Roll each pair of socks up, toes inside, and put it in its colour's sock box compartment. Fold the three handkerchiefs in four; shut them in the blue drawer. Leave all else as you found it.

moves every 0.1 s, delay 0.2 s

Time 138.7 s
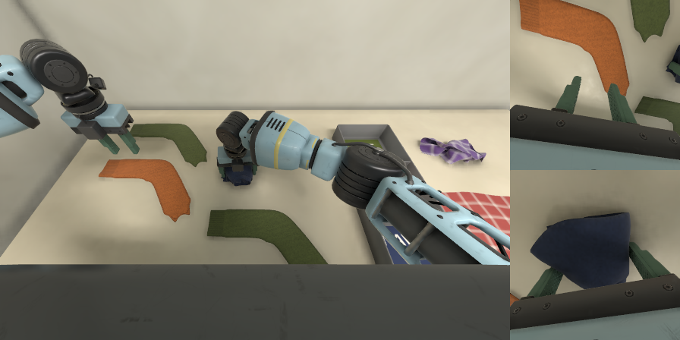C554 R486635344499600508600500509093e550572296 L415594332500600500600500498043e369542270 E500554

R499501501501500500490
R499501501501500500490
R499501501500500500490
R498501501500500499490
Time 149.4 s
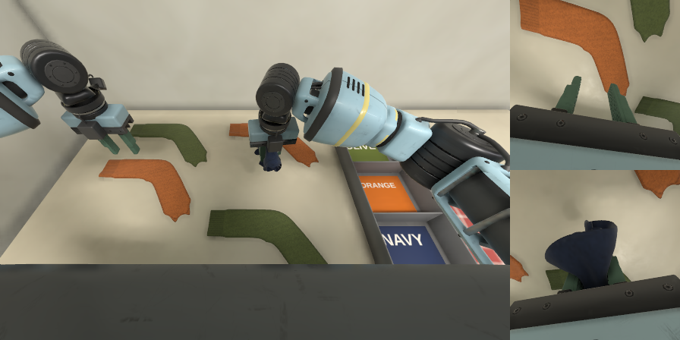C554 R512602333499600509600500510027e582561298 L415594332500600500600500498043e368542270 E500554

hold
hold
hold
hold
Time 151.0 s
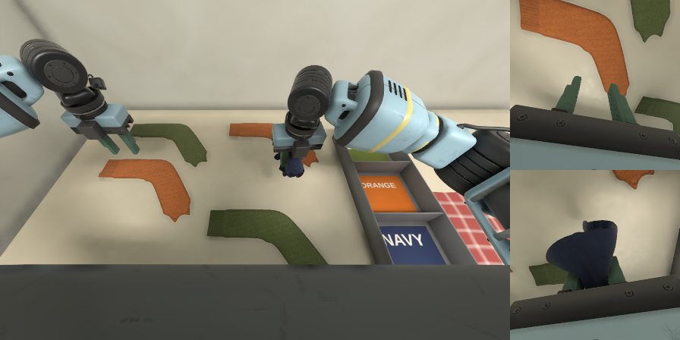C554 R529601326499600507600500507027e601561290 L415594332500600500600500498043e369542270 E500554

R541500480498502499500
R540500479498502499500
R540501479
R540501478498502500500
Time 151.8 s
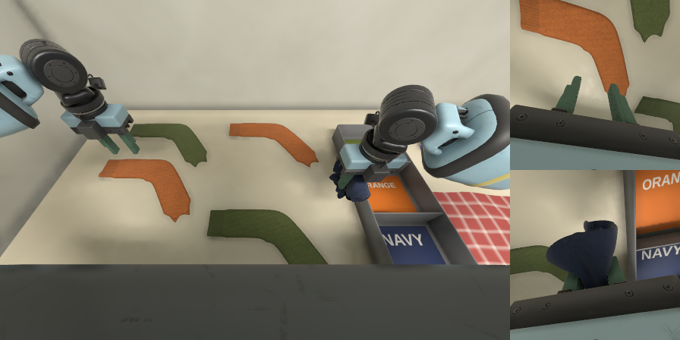C554 R563602307500600503600500501027e630558264 L415594332500600500600500498043e369542270 E500554

R537502475
R539502473499501500500
R541503470
R541505469
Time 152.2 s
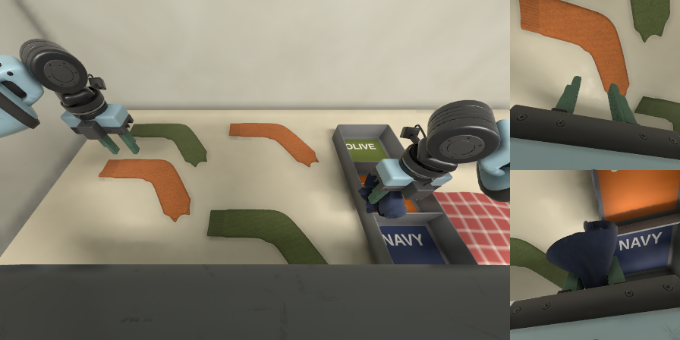C554 R579602297500600501600500499027e640551245 L415594332500600500600500498043e369542270 E500554

R539507470
R534509472
R529512475
R522519481
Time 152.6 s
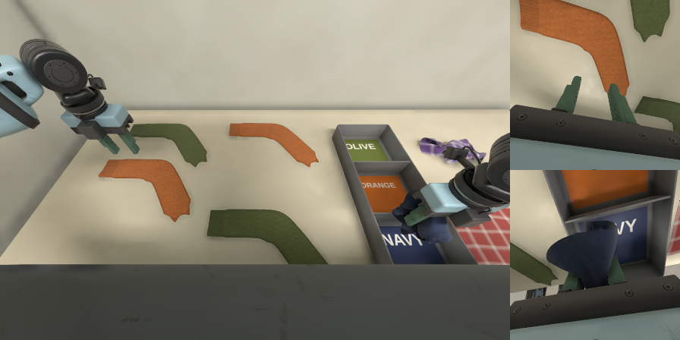C554 R596605283500600500600500498027e645541221 L415594332500600500600500498043e369542270 E500554

R515526486
R508528491
R504525495
R501515498
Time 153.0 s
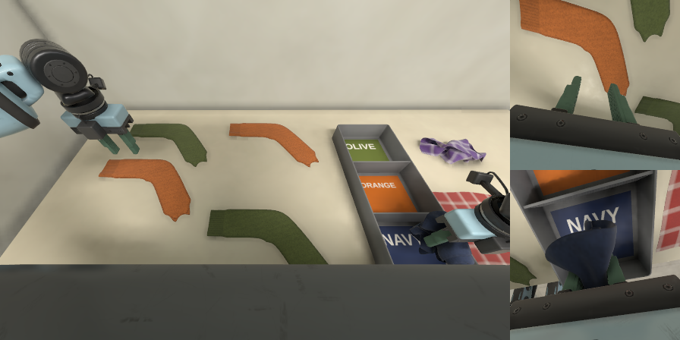C554 R604612276500600500600500498027e645537214 L415594332500600500600500498043e369542270 E500554

hold
R500500500
hold
hold
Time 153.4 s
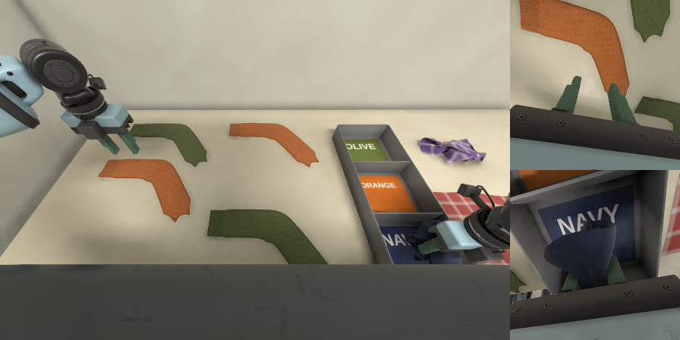C554 R605619275500600500600500498027e645537214 L415594332500600500600500498043e369542270 E500554

hold
R500500500
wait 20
R500511500
R500521499
R501526499
R501524499
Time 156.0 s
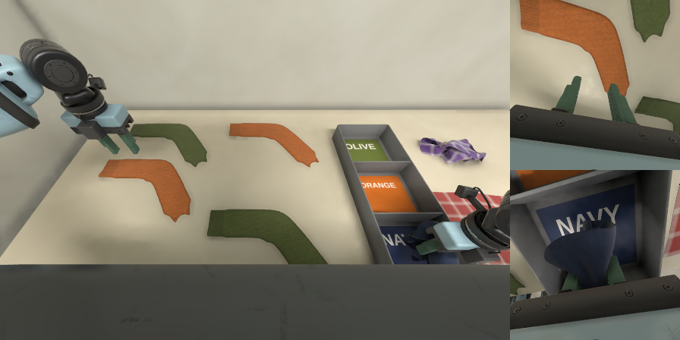C554 R605622275500600500600500499027e645538215 L415594332500600500600500498043e369542270 E500554

R500515499
hold
hold
hold
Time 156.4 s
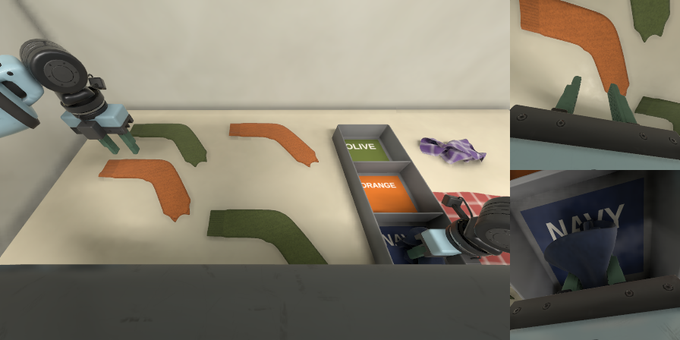C554 R605630274500600500600500499027e645541218 L415594332500600500600500498043e369542270 E500554

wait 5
R500501500
R500503500
R500505500
R500506500
R500506500
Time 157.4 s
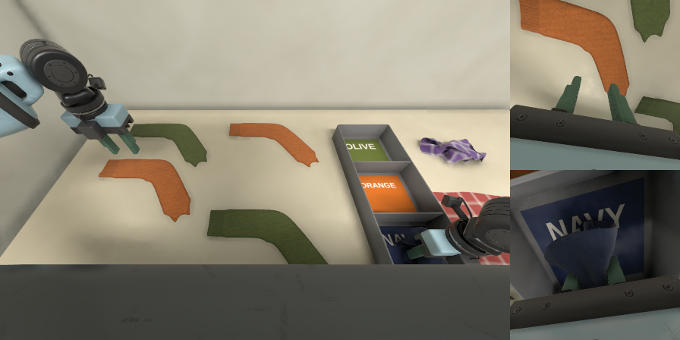C554 R605631274500600500600500499027e645541218 L415594332500600500600500498043e369542270 E500554

R500506500
R500506500
R500506500
R500499500
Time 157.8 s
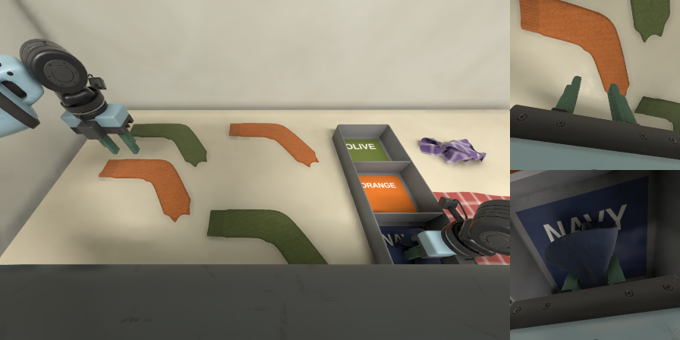C554 R605634274500600500600500499027e645542219 L415594332500600500600500498043e369542270 E500554

R500498500
hold
hold
hold
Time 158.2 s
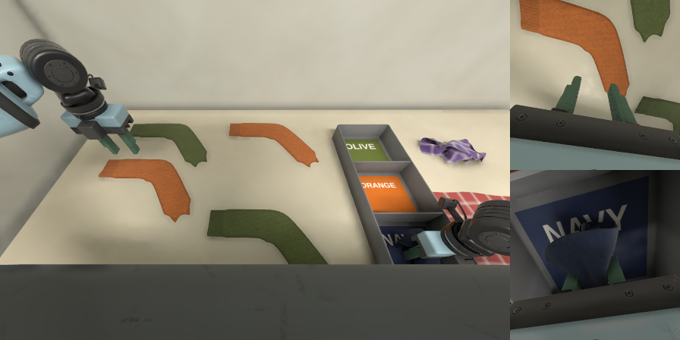C554 R605634274500600500600500499027e645542219 L415594332500600500600500498043e369542270 E500554

hold
hold
R500500500500500500506
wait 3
R500500500500500500515
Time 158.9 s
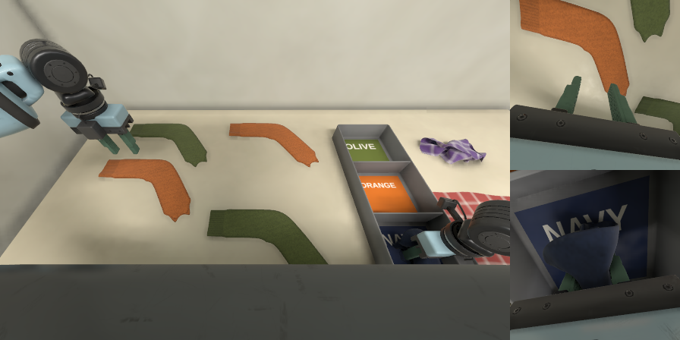C554 R605634274500600500600500499034e645542219 L415594332500600500600500498043e369542270 E500554

hold
R500499500500500500516
hold
R500499500500499500516
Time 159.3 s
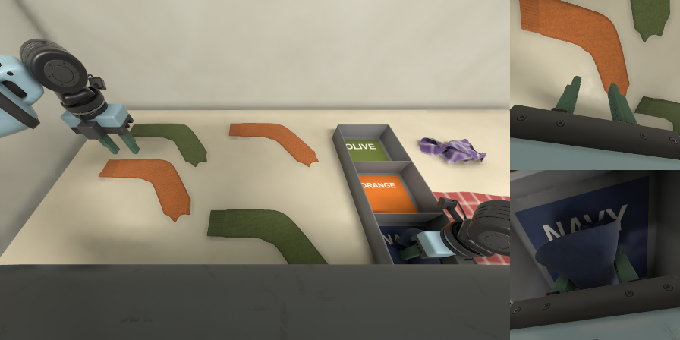C554 R605634274500600500600500499055e645542219 L415594332500600500600500498043e369542270 E500554

hold
R500499500500500500508
hold
hold
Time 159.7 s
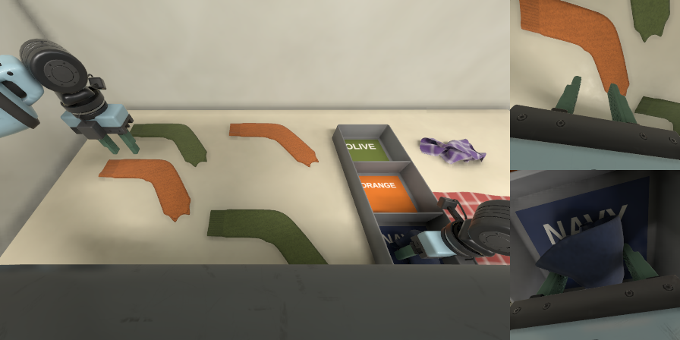C554 R605633274500600500600500499085e645542219 L415594332500600500600500498043e369542270 E500554

hold
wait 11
R500498500500500500503
R501492500
R501485501500500500503
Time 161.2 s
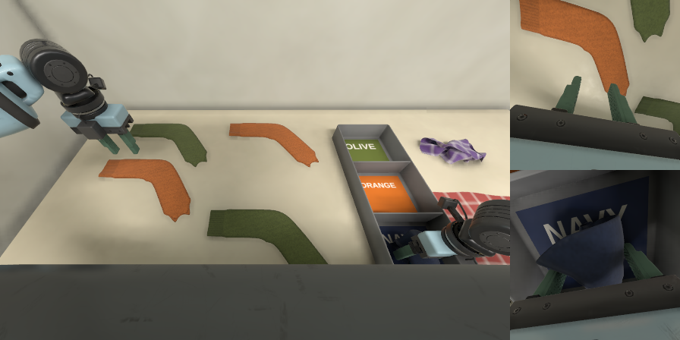C554 R605633274500600500600500499089e645542219 L415594332500600500600500498043e369542270 E500554

R501477502
R500472503
R499470504499500500500
R498472506
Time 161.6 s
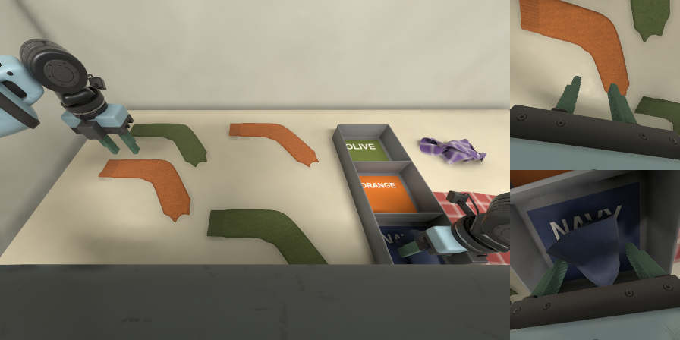C554 R606625275500600500600500499092e645539217 L415594332500600500600500498043e369542270 E500554

R497474510
R496475515500500500503
R494477520
R492479523
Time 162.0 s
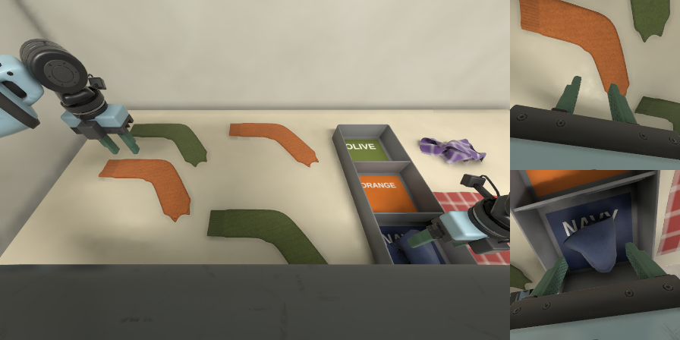C554 R604612279500600500600500499095e645538216 L415594332500600500600500498043e369542270 E500554

R493484522
R494489516
R497494509
hold
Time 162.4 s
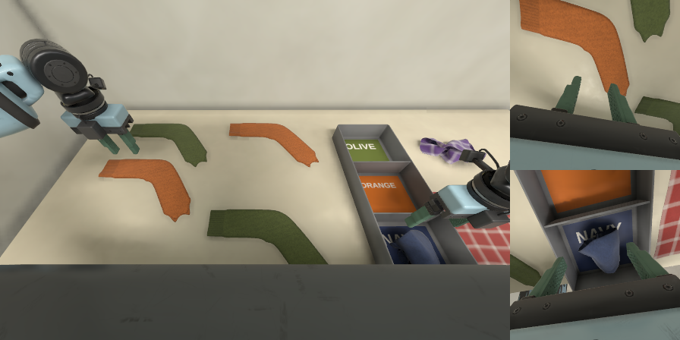C554 R602605287500600499600500499095e645543224 L415594332500600500600500498043e369542270 E500554

hold
hold
R495500508500504500495 L509500507502500500500
R490500518500508500487 L519501514505500500500
R484499529500512500500 L530502523508500500500
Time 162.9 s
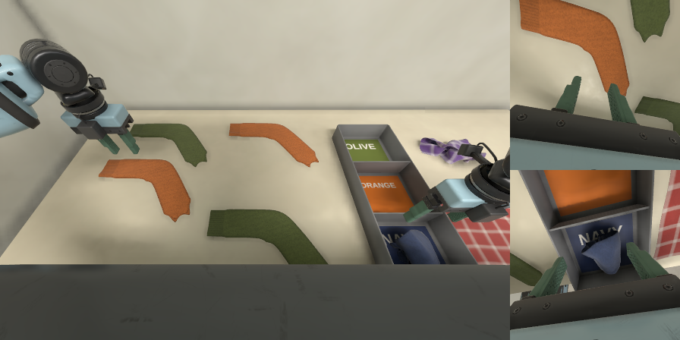C554 R601604289500600500600500498092e645544227 L416594333500600500600500499043e369542271 E500554

R479499537500515500492 L538503528510500500497
R477499539500516500500e486519545 L540504531511500500500
R476499538501516500493e483516543 L539505531511500500500
R476499538501517499500e481515541 L536507530511500500500
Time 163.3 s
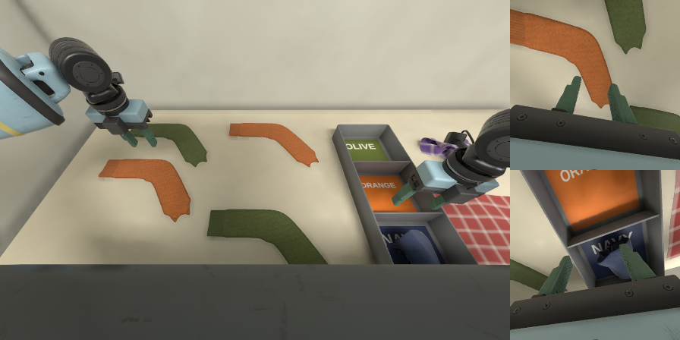C554 R594604302499600499598500480074e641552244 L429595342500599513600500498040e377543280 E500554

R476500537500517499492e478512541 L535508530511500500497
R476500536500516500500 L533510530511500500500
R476500536501516500494 L533510530511500499500e525505517
R475501536501515500500 L531511529511500500500
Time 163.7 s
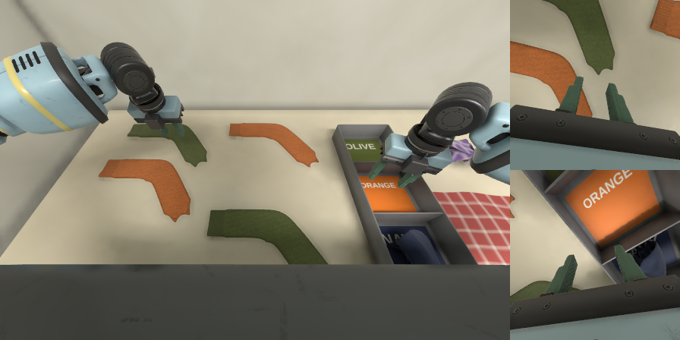C554 R585603316500600499591500459059e634557257 L443598354500597526600501499037e386545288 E500554

R474502536501514500494 L529512529512500500496
R471506537500512500500 L528514528511500500500
R469509538500510500495 L526514528511500500500
R468512538501510500500 L525514528511500500500
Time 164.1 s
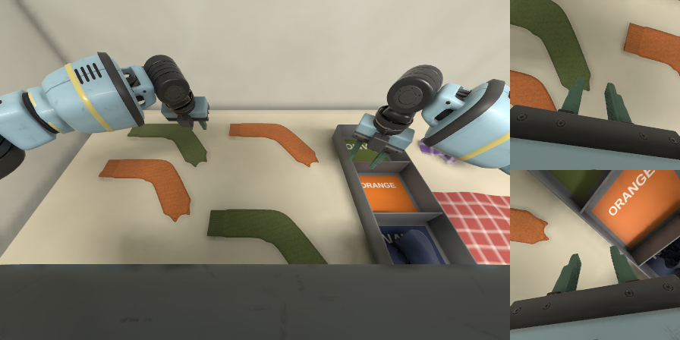C554 R573604334500600500578500437047e619561276 L459604368500590543600500499033e400549296 E500554

R468515537501510500495 L523515528511500500500
R470518534501510500500 L522516527510500500500e527511508
R473521531501510500495 L521518527508500500497e529511507
R477523527501510500500 L519522526505500500500e533513506
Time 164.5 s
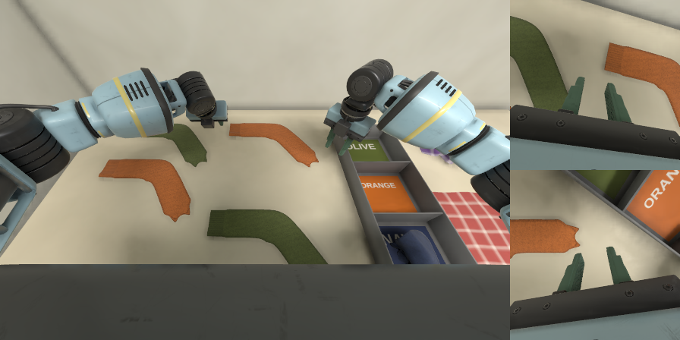C554 R561608348500600500569500427037e606563286 L469609378500583555600500499033e409554299 E500554

R482525523501510500500 L518527525
R489529516501506500500 L515529524
R494533511500503500500 L513532522
R497532507 L510529519
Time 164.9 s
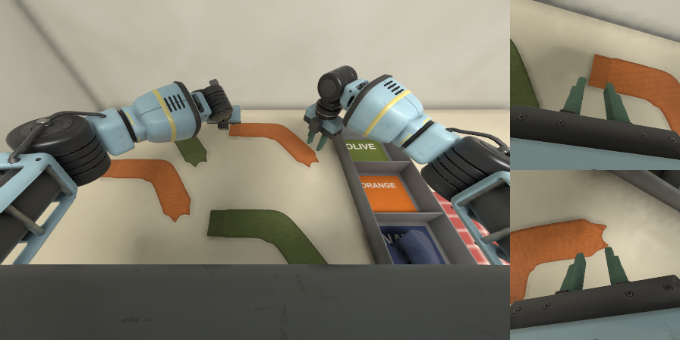C554 R551619361500600500556500417032e588567294 L479620390501579561600500499030e429561302 E500554

R498527504 L507522515
R499517502 L503513508
hold
L499501500
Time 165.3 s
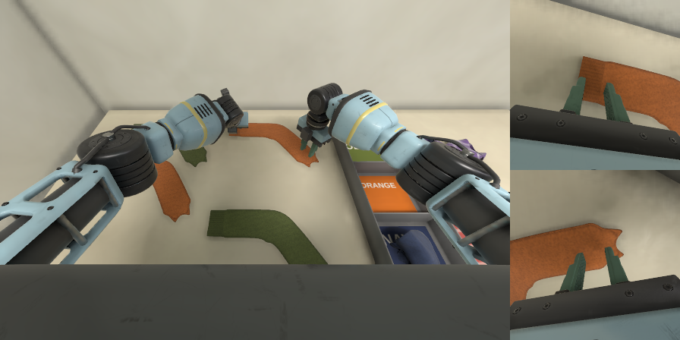C554 R549632364500600500555500416032e582571294 L483630398501579561600500499030e445566300 E500554

hold
hold
hold
R500502500 L500503499
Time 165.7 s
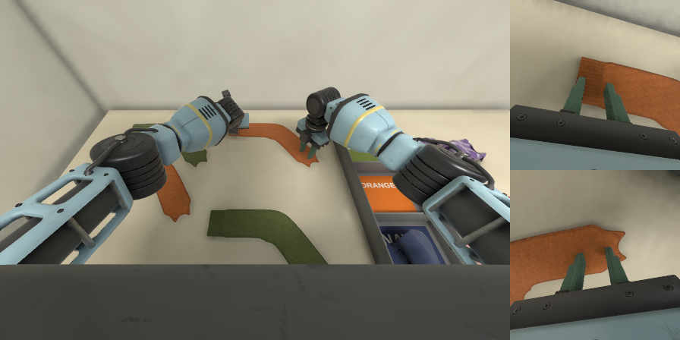C554 R549632364500600500555500416032e582571294 L483631398501579561600500499030e445567300 E500554

R500504500 L501506499
R500506500 L501508498
R500505500 L501507498
R500503500 L501505499
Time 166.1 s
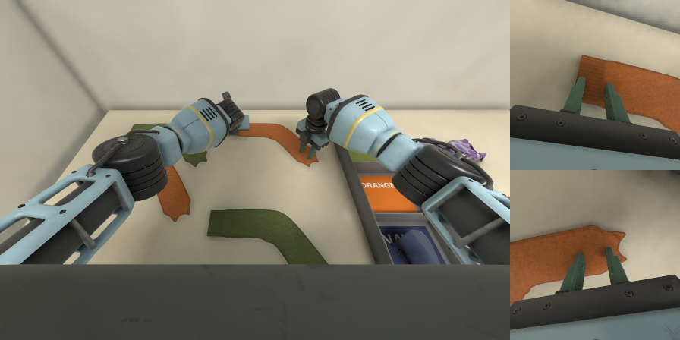C554 R549634364500600500555500416032e581572294 L484633397501579561600500499030e446568299 E500554

hold
hold
hold
hold
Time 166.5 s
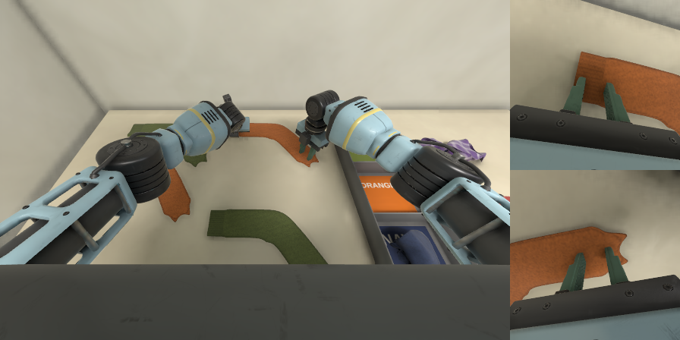C554 R549635364500600500555500416032e581572294 L484635397501579561600500499030e447568299 E500554

R500501500
R500503500 L500501501
R500504500
R500504500
hold
R500504499 L500501500
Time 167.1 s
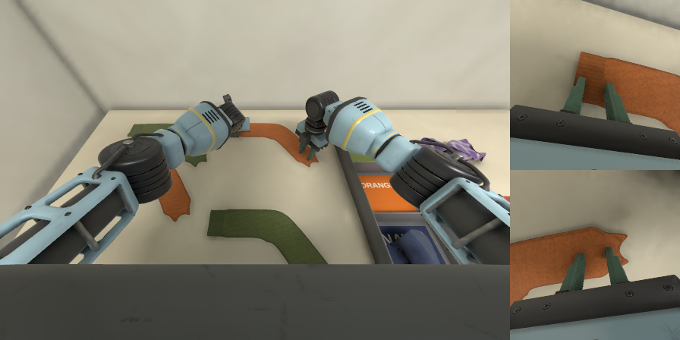C554 R549635364500600500555500416031e581572294 L484635397501579561600500499030e447568299 E500554

R500504496 L500502498
R500503492500500500500 L499502495
R500503487 L499502490
R501504483 L500503487
R501503481 L500505486
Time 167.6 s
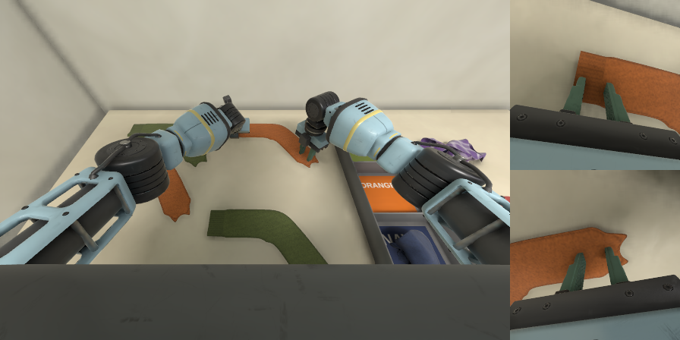C554 R549635363500600501555501416032e583573293 L484635396501579561600500499030e445569299 E500554

R501503481 L500507486
R500504481 L500509485
R500504481 L499510484
R500504481 L499512484
